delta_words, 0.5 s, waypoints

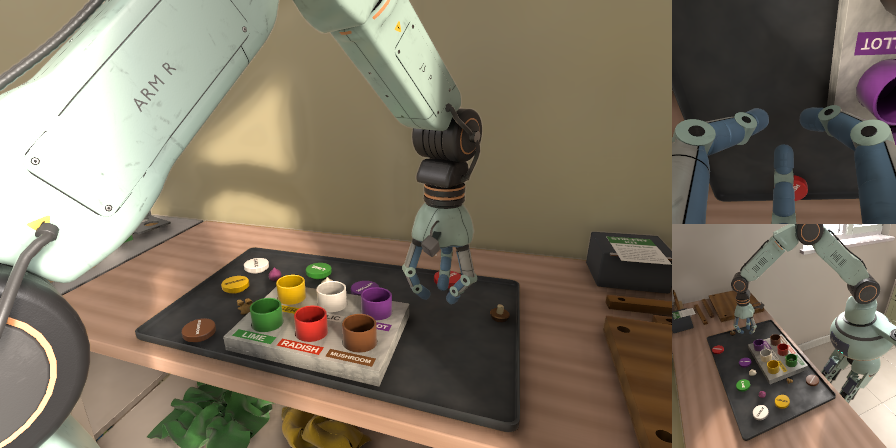R 152 349 604, 0 100 0, -59 0 81, 31, tips 0 -23 147, 21 12 146, -21 12 146. Base. Camera 1267, -2 35 94, 100 5 0

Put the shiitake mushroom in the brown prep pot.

R right 104 down 21 away 17 cw 1 tipright 1 close 1t500500500i500500500m500500500 B500500500
